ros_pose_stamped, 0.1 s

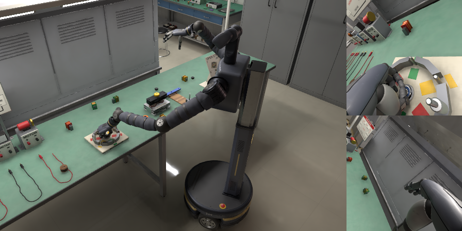R 494 -223 1246, 43 0 -90, 87 27 42, 96, tips 15 -12 123, 21 106 124, 4 106 125, -13 107 122, -28 104 102. L 718 373 795, 3 0 -100, -92 -39 -3, 0, tips 18 -43 101, 20 -54 102, 6 -44 67, -10 -40 59, -21 -40 54. Base. Camera -210 1504 1997, 30 -75 -59, -93 -38 1
right_pose: {position: {x: 0.4945, y: -0.2232, z: 1.2460}, orientation: {x: 0.590, y: 0.777, z: 0.135, w: 0.176}}
right_gripper: {position: 0.0960}
right_thumb: {thumb_x: 0.0150, thumb_y: -0.0120, thumb_z: 0.1231}
right_index: {index_x: 0.0211, index_y: 0.1057, index_z: 0.1242}
right_middle: {middle_x: 0.0040, middle_y: 0.1063, middle_z: 0.1253}
right_ring: {ring_x: -0.0125, ring_y: 0.1067, ring_z: 0.1216}
right_little: {little_x: -0.0281, little_y: 0.1044, little_z: 0.1022}
left_pose: {position: {x: 0.7180, y: 0.3728, z: 0.7952}, orientation: {x: -0.832, y: 0.554, z: -0.014, w: 0.008}}
left_gripper: {position: 0.0000}
left_thumb: {thumb_x: 0.0178, thumb_y: -0.0426, thumb_z: 0.1012}
left_index: {index_x: 0.0196, index_y: -0.0544, index_z: 0.1022}
left_middle: {middle_x: 0.0065, middle_y: -0.0439, middle_z: 0.0674}
left_ring: {ring_x: -0.0097, ring_y: -0.0404, ring_z: 0.0591}
left_little: {little_x: -0.0211, little_y: -0.0397, little_z: 0.0540}
base: {forward: 0.0000, left: 0.0000, turn_left: 0.000}

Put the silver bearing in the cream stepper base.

right_pose: {position: {x: 0.4990, y: -0.2216, z: 1.2449}, orientation: {x: 0.590, y: 0.777, z: 0.133, w: 0.175}}
left_pose: {position: {x: 0.7134, y: 0.3700, z: 0.7950}, orientation: {x: -0.832, y: 0.555, z: -0.001, w: 0.000}}
left_gripper: {position: 0.0017}
left_thumb: {thumb_x: 0.0168, thumb_y: -0.0316, thumb_z: 0.1051}
left_index: {index_x: 0.0176, index_y: -0.0634, index_z: 0.1062}
left_middle: {middle_x: 0.0065, middle_y: -0.0429, middle_z: 0.0704}
left_ring: {ring_x: -0.0097, ring_y: -0.0404, ring_z: 0.0621}
left_little: {little_x: -0.0201, little_y: -0.0387, little_z: 0.0560}
